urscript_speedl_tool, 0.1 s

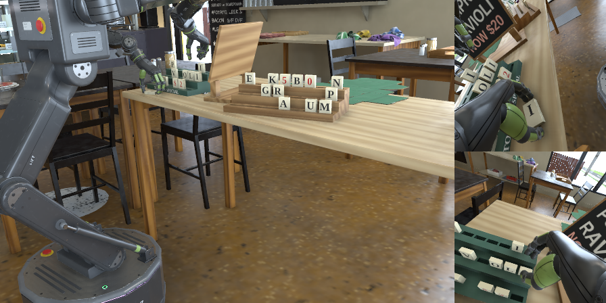R -145 191 1858, -22 92 31, 81 0 59, 31, tips 15 24 124, 24 70 125, 6 70 125, -10 40 66, -22 39 60. L -347 332 1878, -2 100 0, -92 -2 40, 62, tips 15 -8 125, 23 -85 125, 6 -85 125, -10 -41 61, -22 -40 54. Base. Camera 1127, -1 32 95, 100 4 0

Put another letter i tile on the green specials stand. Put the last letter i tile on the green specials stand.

speedl(in_tool([0.000, 0.000, 0.000, 0.00, 0.00, 0.00]), a=5) # right
rq_move(172) # right
set_thumb([0.000, 0.000, 0.000]) # right
set_index([0.000, 0.000, 0.000]) # right
set_middle([0.000, 0.000, 0.000]) # right
set_ring([0.000, 0.000, 0.000]) # right
set_little([0.000, 0.000, 0.000]) # right
speedl(in_tool([-0.001, 0.010, -0.015, 0.00, 0.00, 0.00]), a=5) # left
rq_move(85) # left
set_thumb([0.000, 0.000, 0.000]) # left
set_index([0.000, 0.000, 0.000]) # left
set_middle([0.000, 0.000, 0.000]) # left
set_ring([0.000, -0.007, 0.009]) # left
set_little([-0.007, -0.010, -0.006]) # left
set_base([0.000, 0.000, 0.00])
